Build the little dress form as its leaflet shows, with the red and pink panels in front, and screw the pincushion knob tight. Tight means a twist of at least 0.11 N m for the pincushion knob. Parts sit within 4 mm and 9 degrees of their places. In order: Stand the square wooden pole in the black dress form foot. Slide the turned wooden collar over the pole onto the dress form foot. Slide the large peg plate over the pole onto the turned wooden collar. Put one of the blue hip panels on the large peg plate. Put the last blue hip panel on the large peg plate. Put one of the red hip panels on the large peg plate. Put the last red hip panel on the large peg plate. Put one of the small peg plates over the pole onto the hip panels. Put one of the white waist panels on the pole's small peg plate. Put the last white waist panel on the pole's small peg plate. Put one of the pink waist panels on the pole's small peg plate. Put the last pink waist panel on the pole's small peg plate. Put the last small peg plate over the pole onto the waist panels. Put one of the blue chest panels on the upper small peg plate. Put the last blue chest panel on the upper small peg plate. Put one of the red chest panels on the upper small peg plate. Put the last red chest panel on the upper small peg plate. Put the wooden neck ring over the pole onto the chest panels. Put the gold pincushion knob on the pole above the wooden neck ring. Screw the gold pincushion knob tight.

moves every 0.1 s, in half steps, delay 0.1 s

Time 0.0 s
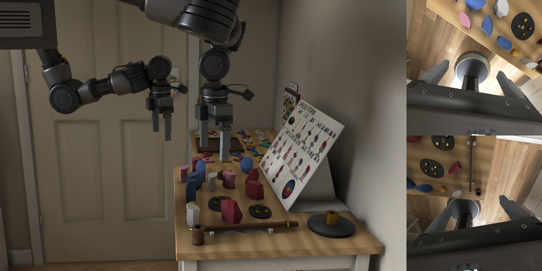C515 R509579507500600500540500408110e504495451 L469590587500600500540500408110e395559592

hold
B500500503
B500500510
B500500521
L499500502 B500500532
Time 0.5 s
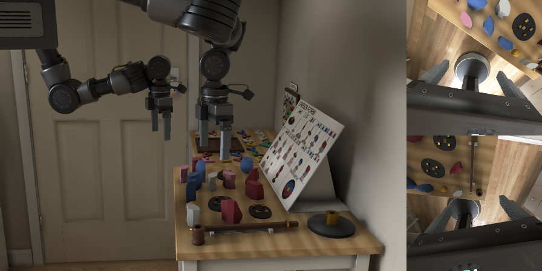C515 R510579510500600500541500409110e505495452 L468590588500600500541500409110e395559592

R500500504 L498500504 B500500542
B500500551
R498498504 B500500559
L499500502 B500500567
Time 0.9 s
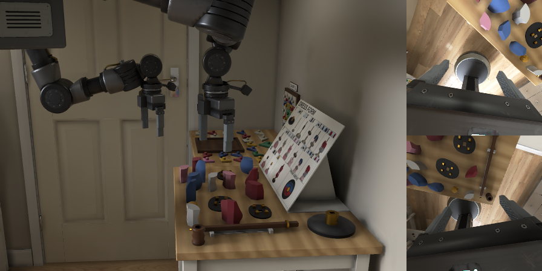C515 R510579528500600500553500415110e512495467 L459590600500600500553500415110e387559594

B500500573
R498500504 B500500577
L497500501 B500500580
B500500583
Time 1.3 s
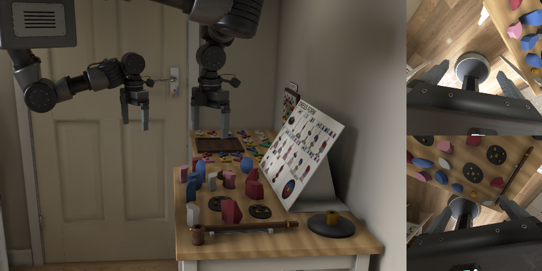C515 R506579557500600500570500428110e521495498 L441590617500600500570500428110e372559596

B500500583
B500500583
B500500580
B500500576
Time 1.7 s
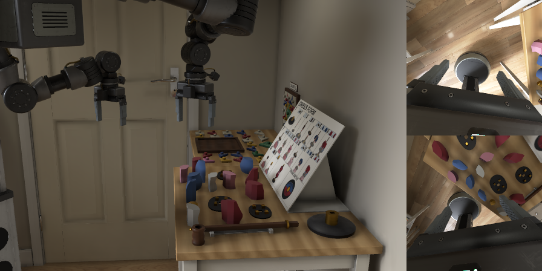C515 R495579588500600500585500447110e523495534 L416590630500600500585500447110e355559593

B500500572
B500500565
B500500557
R501500498 B500500548
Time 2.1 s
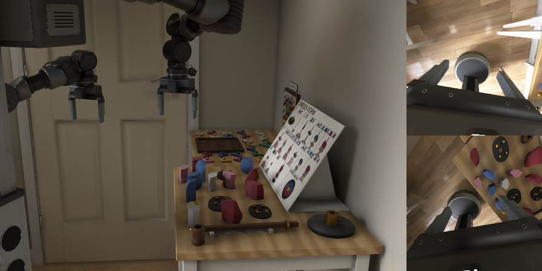C515 R477579614500600500594500467110e516495571 L392590637500600500594500467110e338559586

B500500540
R503500497 L503500499 B500500531
L503500499 B500500519
hold
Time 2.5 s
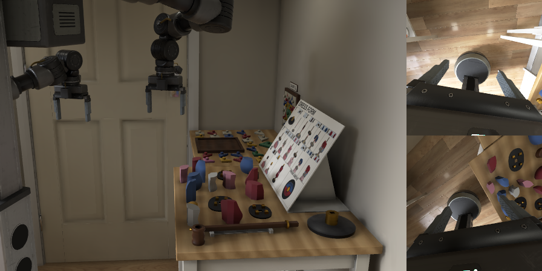C515 R469579622500600500597500476110e512495582 L382590638500600500597500475110e333559583

R502500496 L503498499 B503500496
B510500485
R503500499 B518500472
R505502504 L505502504 B525499460
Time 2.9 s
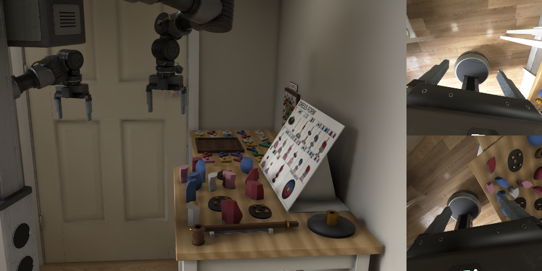C515 R472579622500600500596500474110e513495583 L385590640500600500596500474110e334559585

B531499449
B538498440
R503502499 B542497434
L503500499 B547497426
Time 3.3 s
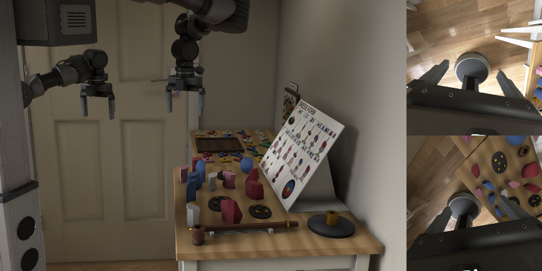C515 R490579619500600500591500459110e523495575 L407590651500600500591500459110e347559602

B549497423
R502500501 B551496420
B552496418
B551496422
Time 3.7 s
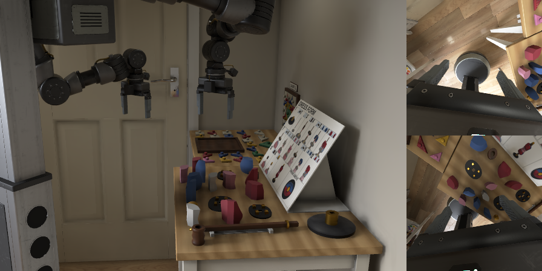C515 R516579609500600500579500439110e538495559 L443590659500600500579500439110e372559625

B549496425
B545497430
B541497436
B536498444
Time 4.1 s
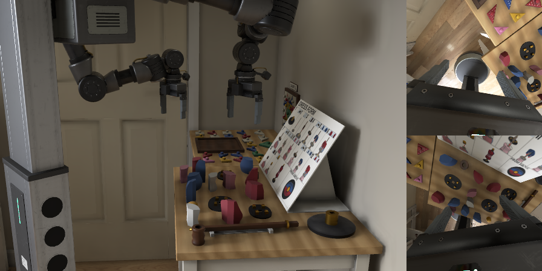C515 R538579595500600500565500424110e549495541 L477590660500600500565500424110e401559642

B530498454
B523499465
R497498501 L496498500 B515499476
B508499488
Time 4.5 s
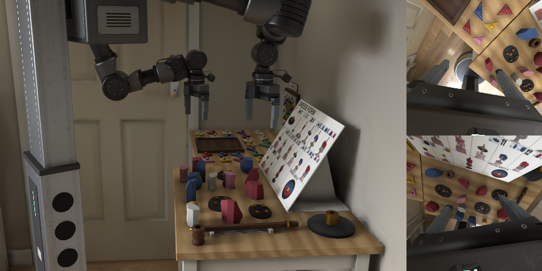C515 R550580584500600500554500416110e554495527 L498590656500600500554500416110e424559650

R495496502 L493498501
hold
hold
hold
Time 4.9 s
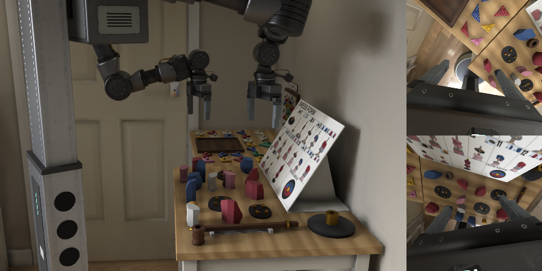C515 R550579584500600500554500416110e554495527 L498590656500600500553500415110e425559650

hold
R500502500 L500502500 B500500500
R500512500e500512500 L500512500e500512500
R497528501e500530500 L497530501e500530500
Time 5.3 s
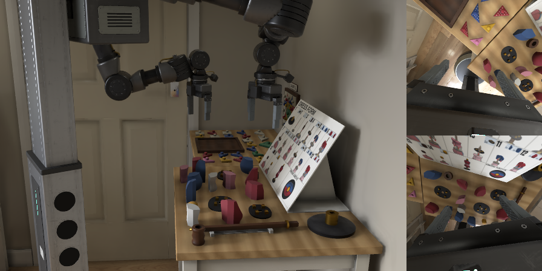C515 R550580584500600500553500416110e554495527 L498591656500600500553500415110e425559650

R498546499e500546500 L500546500e500544500
R500554500e500550500 L500554500e498548499
R503554499e498550499 L502552501e498546499
R500546500e500546500 L500544500e500544500
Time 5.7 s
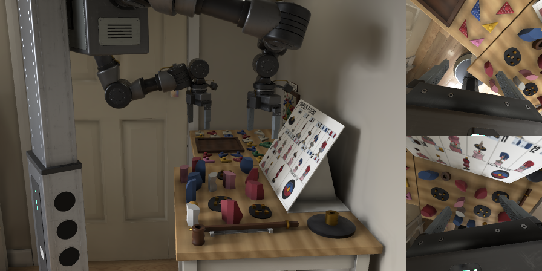C515 R550589584500600500554500416110e554503527 L498600656500600500553500415110e424567650

R498530499e503536499 L500530500e504542502
hold
hold
hold
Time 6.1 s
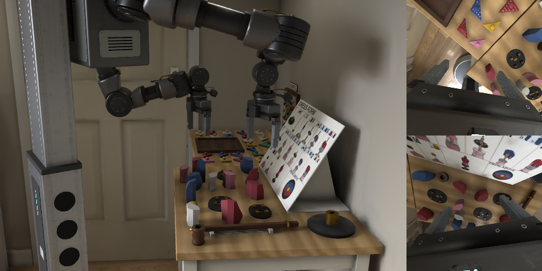C515 R550594584500600500553500415110e554510527 L498605656500600500553500415110e425575650

R500502500
hold
R500500500500500500460
R500504491501502498460
R501510474501504494460e501488478
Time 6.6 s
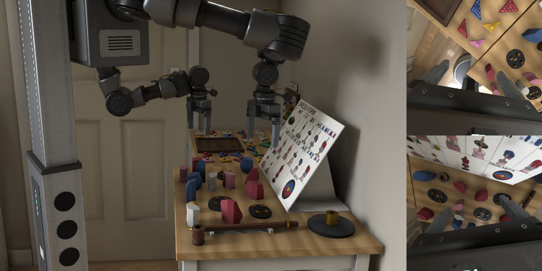C515 R550594584500600500553500415103e554510526 L498605656500600500553500415110e425574650

R503520446502510490460e501476454
R505526421503514484460e495482429
R502534404505518480460e483500407
R503536398506520478470
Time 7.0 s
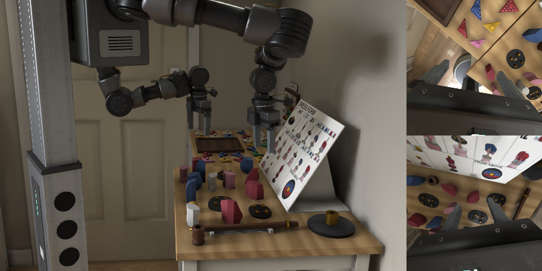C515 R551599570511599501545496411045e553507514 L498605656500600500553500415110e425574650

R504536396507520479500
R505536397507518479500
R504536396507518479500
R503536398509518480500
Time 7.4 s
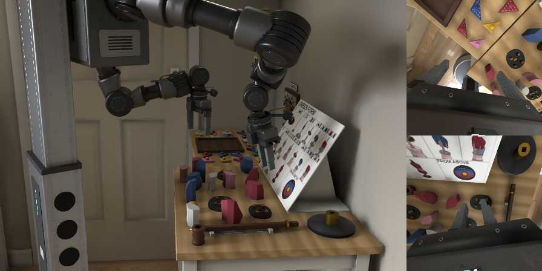C515 R552606551524597503534495406030e547509498 L498605656500600500553500415110e425574650

R505536397510518478500
R505534397510518478500
R504530405509516480500
R503526416510514483500
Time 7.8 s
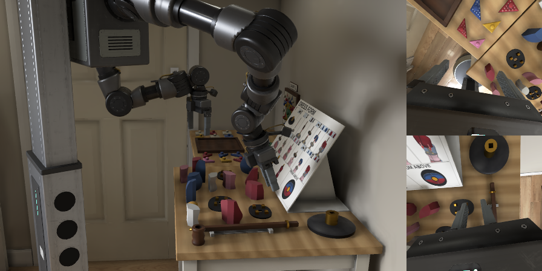C515 R552613531538593505521497402030e534509477 L498605656500600500553500415110e425574650

R504520438508510486500
R504514458504508491500
R503508479502504495500
R502504490502502496500
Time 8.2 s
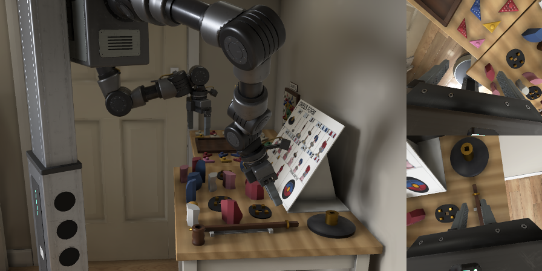C515 R553617519545589505513499401030e526507468 L498605656500600500553500415110e425574650

R500502496
hold
hold
hold
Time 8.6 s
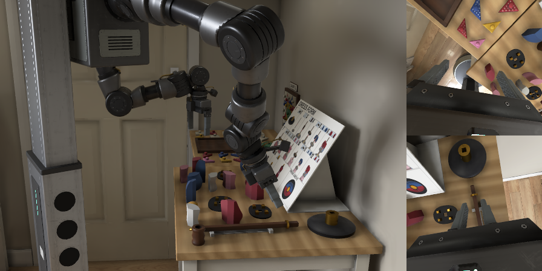C515 R553617518546588506513500401030e525507467 L498605656500600500553500415110e425574650

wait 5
R502512501
R505528502
R510552502
R513564501
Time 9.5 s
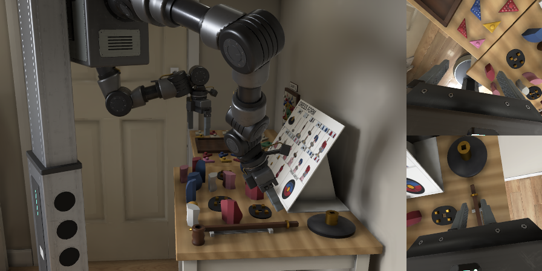C515 R554623518546588506513500401030e526511469 L498605656500600500553500415110e425574650

R511562501
R508548502
R505532502
R504522502e505514513
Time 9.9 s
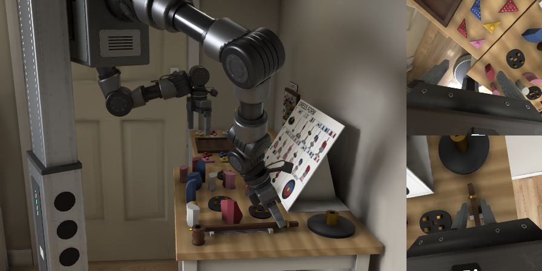C515 R556633518546588506513500401030e527518473 L498605656500600500553500415110e425574650

R503510499e505504509
R502504501e503500503
Re502500501
hold
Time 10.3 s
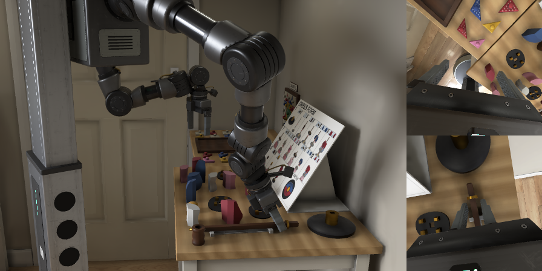C515 R556635519546588506513500401030e528520475 L498605656500600500553500415110e425574650

hold
R500500500502500501478
R500500500
hold
hold
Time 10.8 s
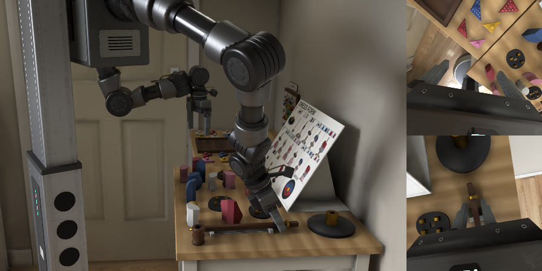C515 R556635519546588506513501401029e528520475 L498605656500600500553500415110e425574650

hold
hold
hold
R498500499500500500495
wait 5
R500480500
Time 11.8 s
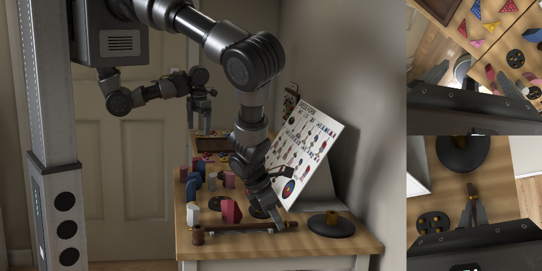C515 R556635518546588507513501401011e528520475 L498605656500600500553500415110e425574650

R502458501498498499500
R505428502495492498500
R508416502487482494500
R520436505473460488500
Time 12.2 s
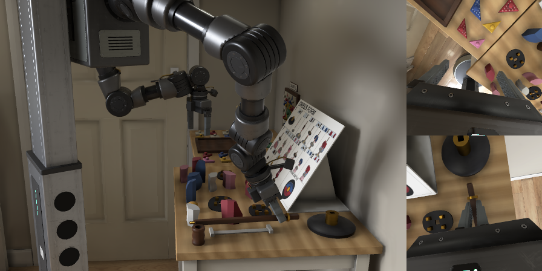C515 R557627519547588506515499401011e528514472 L498605656500600500553500415110e425574650

R529472509460438482500
R536496512453426478500e513512519 L500500500
R539498511449422477500
R539496511447424476500
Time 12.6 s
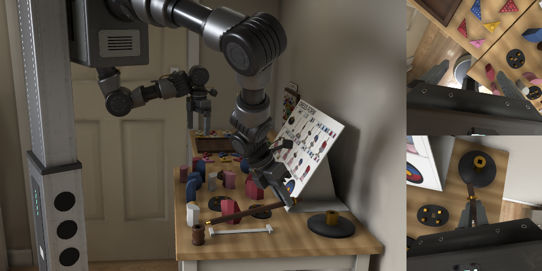C515 R563619520556583504554468422011e529512472 L498605656500600500553500415110e425574650

R534494511445426477500
R534492511442428478500
R534490511440430477500e517510525
R537490510436432477500
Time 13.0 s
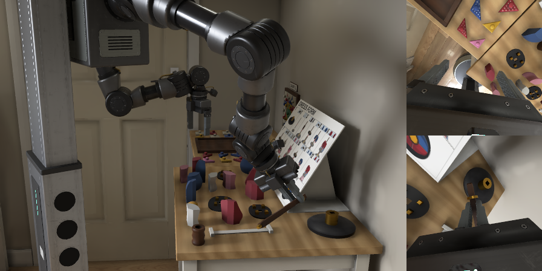C515 R569618522564576505573440467011e530514474 L498605656500600500553500415110e425574650

R538488513434434476500
R536488512432436476500e507520519
R534486511432436476500e502522514
R535486510429440476500e503522517
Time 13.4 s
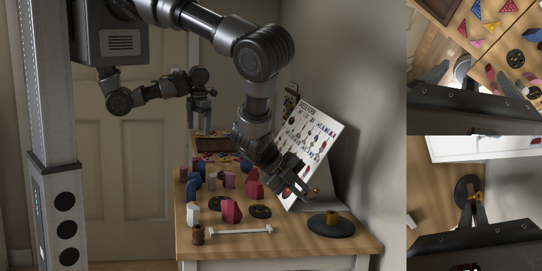C515 R577616525574568505563429532011e533516480 L498605656500600500553500415110e425574650

R534486511428442476500e504522520
R536488512425446477500e503524521
R534488511425448477500e502526521
R533486511429452476500e503522521
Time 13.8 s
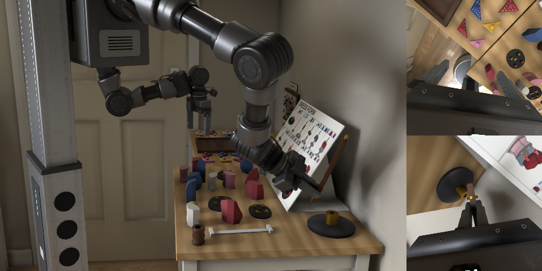C515 R584613527581558505529452583011e534521483 L498605656500600500553500415110e425574650

R528488511437458480500e500520515
R521492507452468485500
R514496504467478489500
R507496503483488494500
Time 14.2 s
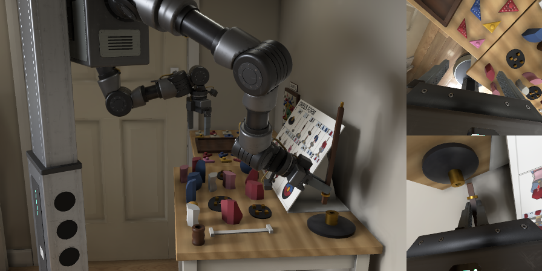C515 R590611529587549506498491600011e534524486 L498605656500600500553500415110e425574650

R504496502491494496500
hold
R500500500
hold
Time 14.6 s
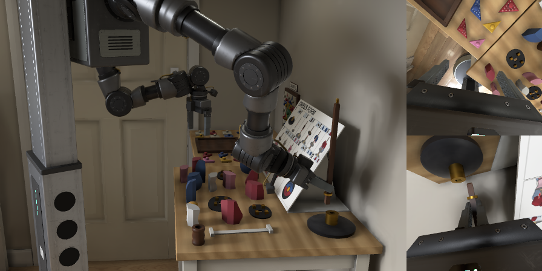C515 R591611529588547507492500600011e535525487 L498605656500600500553500415110e425574650

hold
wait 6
R504502486499500502500
R509506476
R511508470497502501500
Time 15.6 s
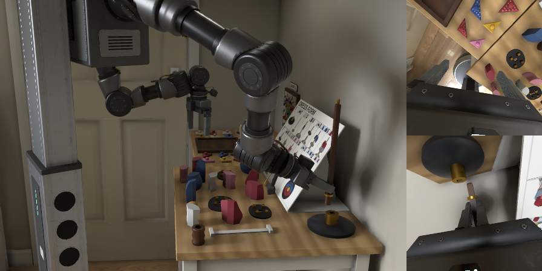C515 R592611528588547507492500600011e535524487 L498605656500600500553500415110e425574650

R508510473
R505510485
R501508494
R500508500
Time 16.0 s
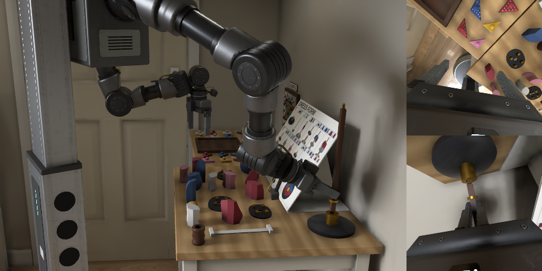C515 R593613523588547506493501600011e534524485 L498605656500600500553500415110e425574650

R500510500
R499512502
R498510499
R500506500
